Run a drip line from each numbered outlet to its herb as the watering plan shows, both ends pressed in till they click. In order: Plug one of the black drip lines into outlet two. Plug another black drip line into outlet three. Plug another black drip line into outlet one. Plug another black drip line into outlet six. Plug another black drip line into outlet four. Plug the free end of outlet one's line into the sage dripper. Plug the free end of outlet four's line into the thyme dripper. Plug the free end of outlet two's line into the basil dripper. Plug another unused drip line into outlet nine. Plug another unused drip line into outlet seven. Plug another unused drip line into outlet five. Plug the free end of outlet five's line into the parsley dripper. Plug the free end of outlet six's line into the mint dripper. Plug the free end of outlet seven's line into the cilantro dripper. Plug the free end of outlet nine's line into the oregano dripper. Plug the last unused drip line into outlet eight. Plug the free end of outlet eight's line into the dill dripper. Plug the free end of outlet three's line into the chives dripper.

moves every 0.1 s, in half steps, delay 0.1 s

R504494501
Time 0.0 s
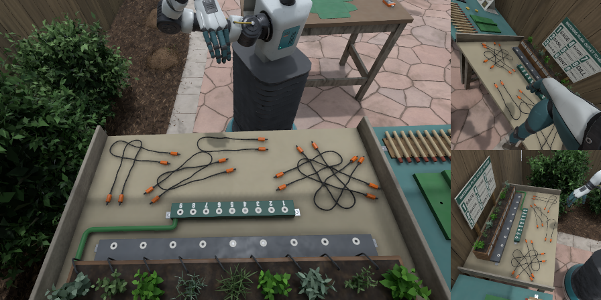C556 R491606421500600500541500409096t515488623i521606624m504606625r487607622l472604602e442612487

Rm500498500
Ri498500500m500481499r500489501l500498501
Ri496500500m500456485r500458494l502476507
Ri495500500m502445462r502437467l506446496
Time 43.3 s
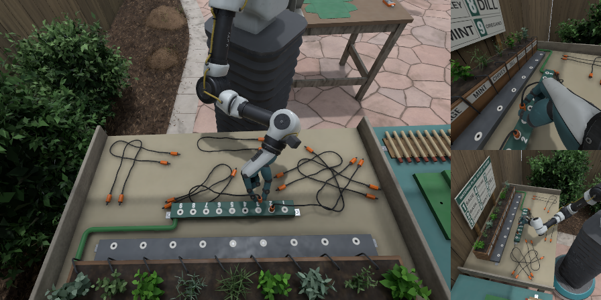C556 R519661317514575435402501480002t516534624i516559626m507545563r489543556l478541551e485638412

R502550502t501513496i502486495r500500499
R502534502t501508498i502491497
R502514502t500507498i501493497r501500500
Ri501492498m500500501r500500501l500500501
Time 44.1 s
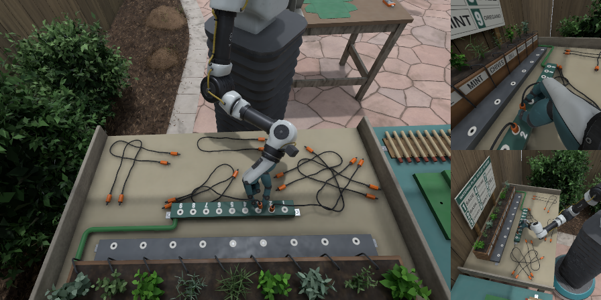C556 R519670317514574434402500480003t516534624i515559626m507545564r490543557l478542552e488641416

R500506500505500505500
R498512498509500508500
R500514498
R500510500
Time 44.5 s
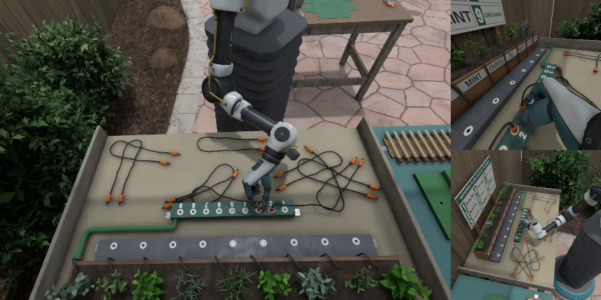C556 R519672317511577437402498480003t516534624i515559626m507545564r490543557l478542552e489641415

R502506502
R502502502
R502502502
hold
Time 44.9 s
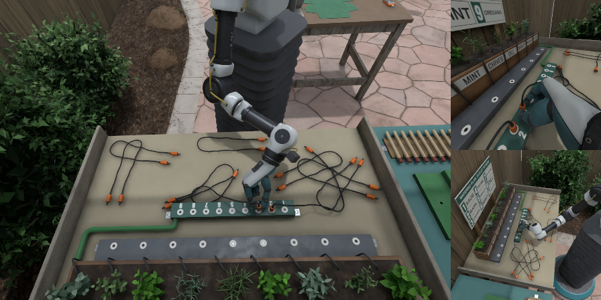C556 R519674317511577437402497480003t516534624i516559626m507545564r490543557l478542552e490641415

R502504500i502490497
Rt500509497i502489496
R502506500t500510497i502487496m500500499
Rt500512496i502486495r500500499
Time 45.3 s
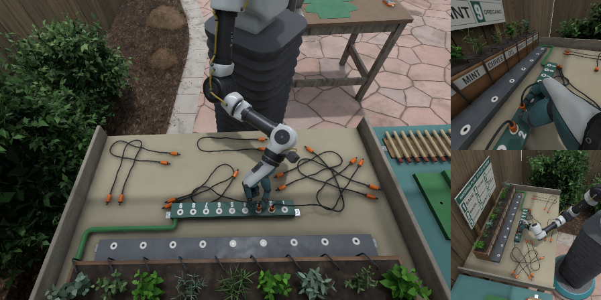C556 R519674317511577437402497480003t516534624i516559626m507545564r490543557l478542552e490641415

R502506502t500514496i502485495l501500499
R502508502t500515495i502484494
R502510502i503484494
R502510500
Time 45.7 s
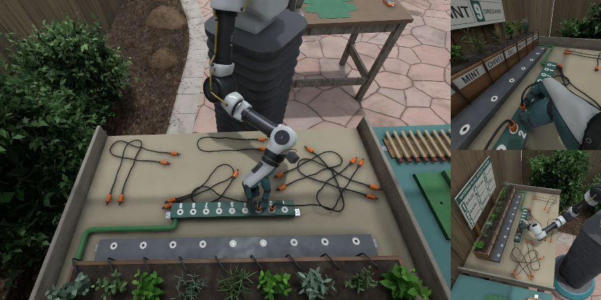C556 R519675317511577437402497480002t516535624i516559626m507545563r490543556l478541551e490641416

R502508500
R502508500
hold
hold
R500508500t500517494i502481492
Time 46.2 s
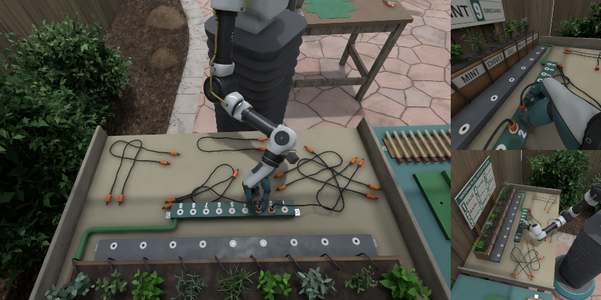C556 R519676317511577437402497480002t517535624i517559626m507545563r490543556l478541551e491641416

R500510502t501525489i504473487
R502512502t501527489i504472487
R502516502
R502518502i505472487
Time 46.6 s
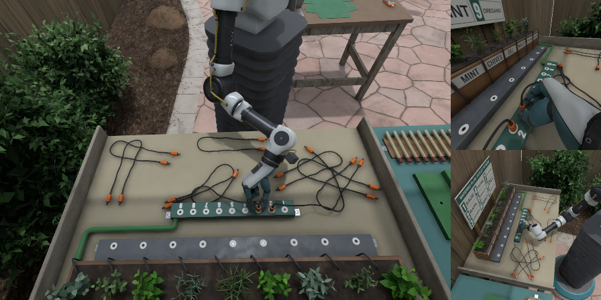C556 R519676317511576436402497480001t517535624i516558626m507545563r490543556l478541551e491641416

R502520502
R502522502
R502518500
R502516502
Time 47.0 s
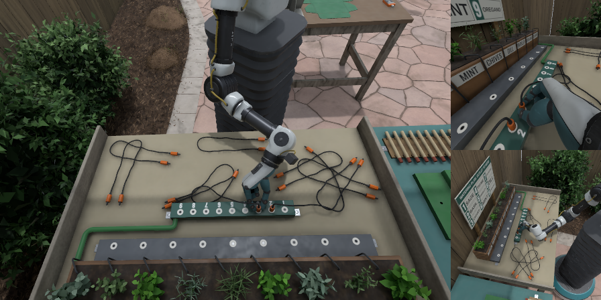C556 R519677317511576436402497480001t517536624i517559626m507545563r490543556l478541551e491641416

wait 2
R502510502t500514495i502485494
R504504501t499500500i500499500
R504500501t500498500i500502500
R503496503t500496500i500504500
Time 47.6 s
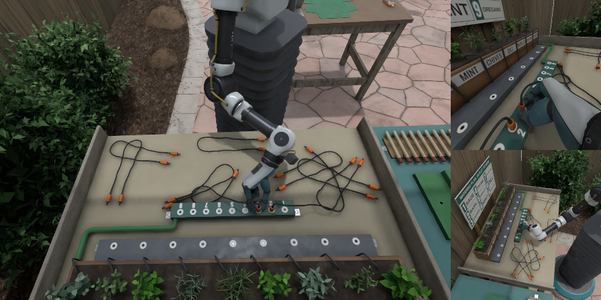C556 R519677317511577437402497480002t518535624i517559626m507545563r490543556l478541551e491641416

R501488515t499491500i499509499m500500502r500499502l500499501
R498482528t499491500i499509499m500500504r500499504l500498505
R494474546t498495500i499505499m500500506
R492464556i499500500m500500506r500499506
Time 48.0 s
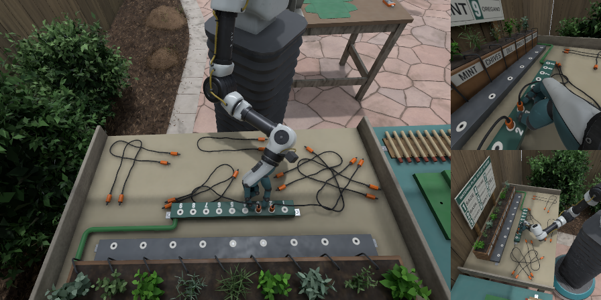C556 R519676319511577437402498480014t517527624i516568625m507545565r490542558l478540552e490642418

R492442556m499500506r500499505
R495424552498500500500m499499504r500499505l501500502
R503420546500498500500m500499503r500500502
R514434542504496501500r500500502
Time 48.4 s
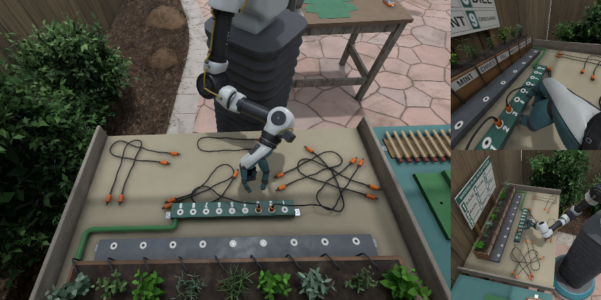C556 R517666330511577437402498479015t516526624i515568625m506544572r490540564l478539556e483642423

R524464534510494502500r500500501l500500502
R530492525514492503500m500500501
R524504513l500500502
R511502506504498501500
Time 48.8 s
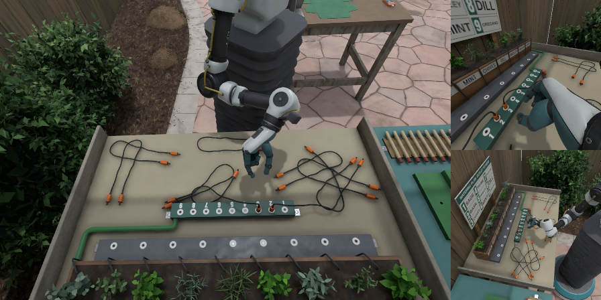C556 R521658337513580442403498475015t516526624i515568625m507543574r490540566l479539559e485643425

hold
hold
hold
B502502498
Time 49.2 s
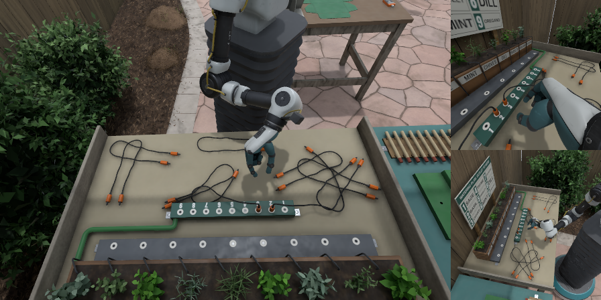C556 R522659338513581443403498475015t516526624i515568625m507543574r490540566l479539560e486643426

B509510491
B519520482
B528529473
B535536466
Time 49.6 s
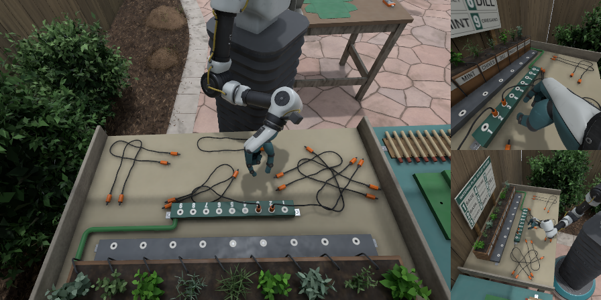C556 R522659339513581443403499477015t516526624i515568625m507543574r490540566l479539560e491644428

R510498500500500500500 B540541461
B543544459
B543543459
B539539462
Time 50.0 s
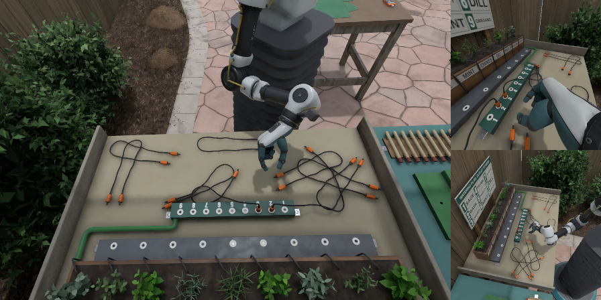C556 R532659343506581442401499488015t516526624i515568625m507543574r490540566l479539560e509644434

B533534468
R496498499 B526527475
B517517484
B507508493
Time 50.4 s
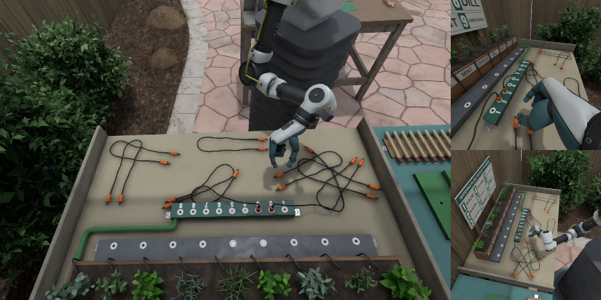C556 R539659345500581442400498498015t516526624i515568625m507543574r490540566l479539560e523643438

hold
hold
hold
hold
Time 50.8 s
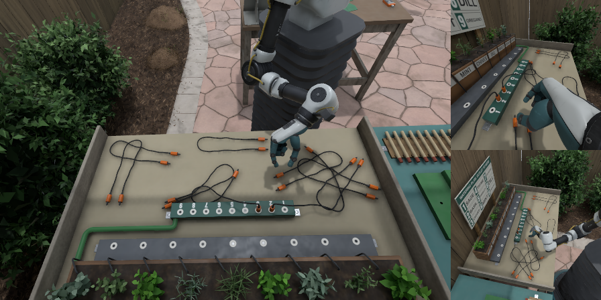C556 R539659345500581442400499499015t516526624i515568625m507543574r490540566l479539560e525643439

hold
hold
hold
hold
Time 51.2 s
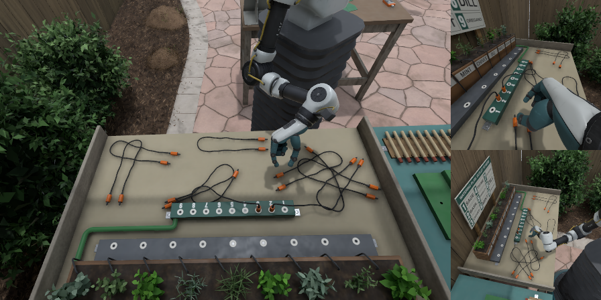C556 R540659345500581442400499499015t516526624i515568625m507543574r490540566l479539560e526643439

hold
hold
R502480500
R504464501
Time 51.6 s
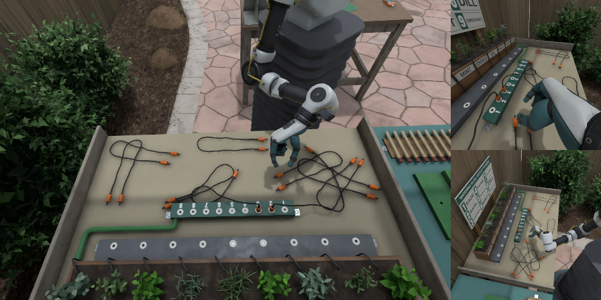C556 R539659345500581442400499499015t516526624i515568625m507543574r490540566l479539560e526643439

R509456498503490503500
R515464495505478505500
R522478492508464510500
R529492490509454514500
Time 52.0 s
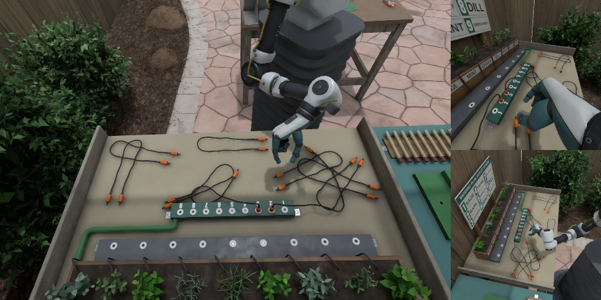C556 R541652345502582443400497492015t516526624i515568625m507543574r490540566l479539560e525642436

R535498489510446519500
R539498488510444521500
R541498488510444521500
R543498489508444518500
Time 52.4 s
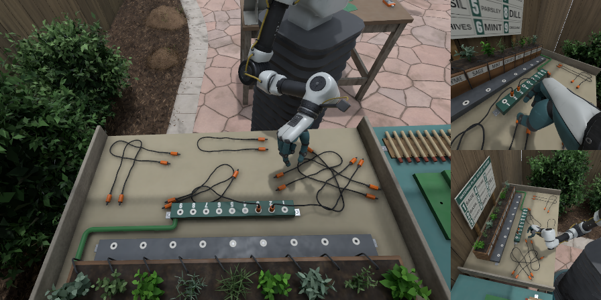C556 R547652343510587452410488458015t516526624i515568625m507543574r490540566l479539560e523642438

R543500489508442520500
R545502489506442520500
R545502489506442522500
R545502489504444521500
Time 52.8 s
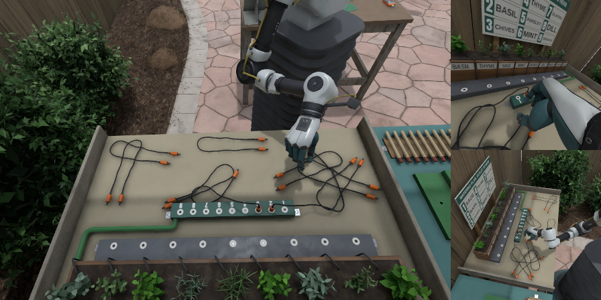C556 R556652341515591462436480426015t516526624i515568625m507543574r490540566l479539560e521642439

R547502490504442521500
R549504492502442521500
R549506492502442521500
R547506492500444520500
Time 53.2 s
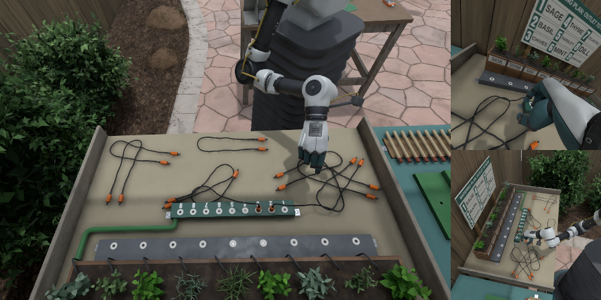C556 R565654339514595471473475407015t516526624i515568625m507543574r490540566l479539560e520641438

R547506492498444520500
R548508494496442520500
R546510494496442520500
R546510495494442519500
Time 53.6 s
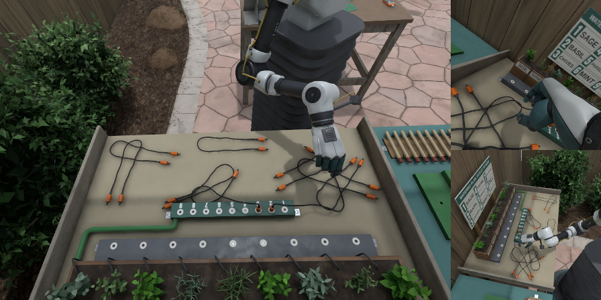C556 R574656337511596475514473405015t516526624i515568625m507543574r490540566l479539560e520641435

R548508496492442519500
R546510497492444519500
R546512497490444518500
R546512497488442516500
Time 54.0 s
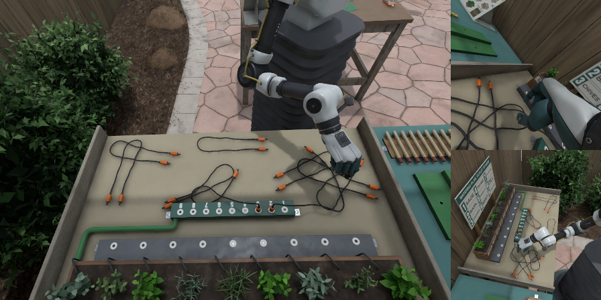C556 R583658336508596474554474420015t516526624i515568625m507543574r490540566l479539560e522640431

R543512499487442514500
R543512499487442514500
R541514499485442513500
R541514500483442513500
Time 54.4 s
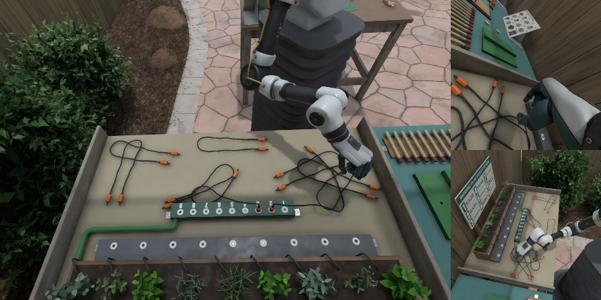C556 R592661336509595469583475450015t516526624i515568625m507543574r490540566l479539560e525639426

R538514502483444511500
R538514502482442508500
R535514501482442508500
R533512501480442506500
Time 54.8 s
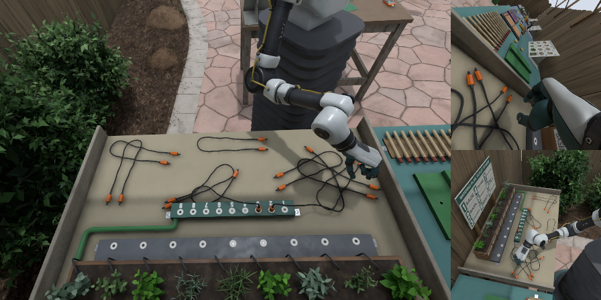C556 R600664335516591462597479489015t516526624i515568625m507543574r490540566l479539560e529638421

R532512503481442504500
R530514504479442502500
R528514504477442501500
R526514503478444499500
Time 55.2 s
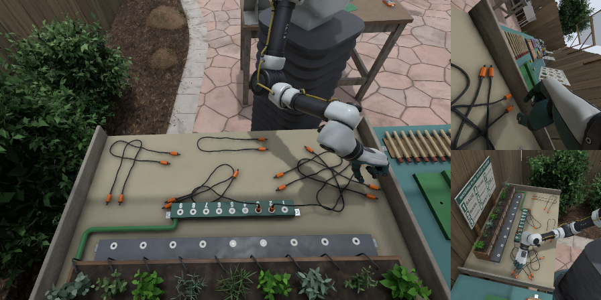C556 R606667335529586459594483531015t516526624i515568625m507543574r490540566l479539560e533636415

R525514505478444497500
R523516507478444495500
R521516507477444493500
R519514506475444491500
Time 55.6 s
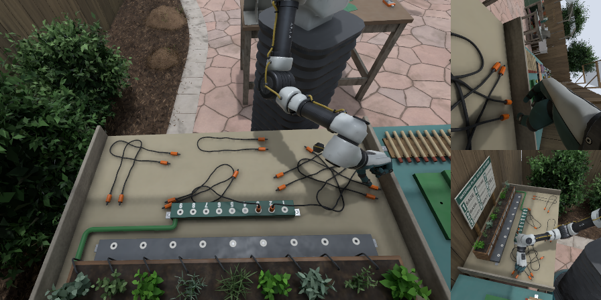C556 R612671336546579460574490566015t516526624i515568625m507543574r490540566l479539560e540634408

R517508506477448491500
R515506507481454492500
R511514506485466493500
R509526506489478494500
